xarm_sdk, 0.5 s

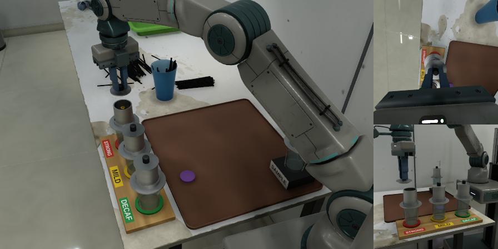R 614 357 215, 0 0 -100, 29 -96 0, 15. Camera -229 427 743, 74 -23 -63, -29 -96 2
arm.set_servo_cartesian([613.6, 357.0, 215.4, 179.8, 0.2, 16.9])
arm.set_gripper_position(113)

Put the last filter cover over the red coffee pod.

arm.set_servo_cartesian([618.7, 365.7, 204.4, 180.2, 0.0, 16.9])
arm.set_gripper_position(91)
